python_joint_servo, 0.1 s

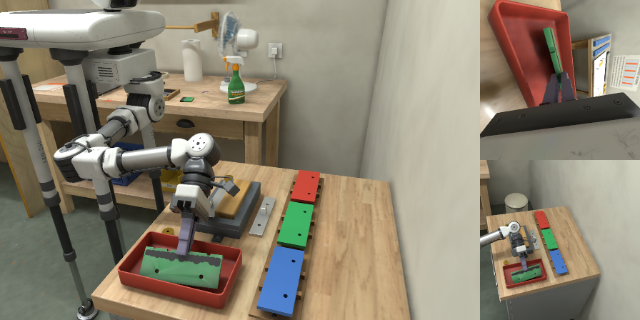R joints 92 83 -80 104 -147 98 -8, 639 -506 55, 11 -78 -62, 8 -61 79, 7. Torso joints 550. Base. Camera 923 -956 522, -30 84 -46, 94 33 -2
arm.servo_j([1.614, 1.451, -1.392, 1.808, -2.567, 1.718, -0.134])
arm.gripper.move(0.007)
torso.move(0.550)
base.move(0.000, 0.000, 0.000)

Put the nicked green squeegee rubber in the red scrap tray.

arm.servo_j([1.624, 1.466, -1.432, 1.812, -2.554, 1.693, -0.100])
arm.gripper.move(0.006)
